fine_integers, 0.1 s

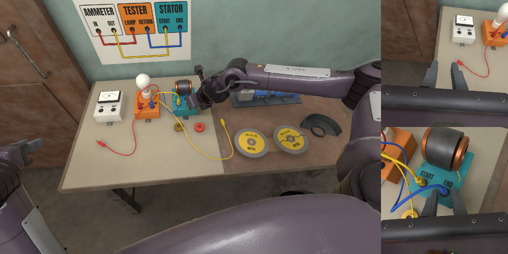R 594 -218 68, 60 14 -79, 21 -98 -1, 24. L 484 269 206, 74 -20 -64, -26 -97 1, 24. Base. Head -21 54. Camera 123 -27 598, 54 -21 -81, -36 -93 0
59376,-21791,6801,-28848,-2954,-9841,2381,48370,26944,20628,27229,-3560,12712,2377,0,0,0,-3691,9431

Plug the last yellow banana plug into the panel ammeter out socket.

58990,-21764,7098,-28847,-2955,-9842,2381,48396,26948,20611,27228,-3553,12697,2377,-8,-3,0,-3686,9429
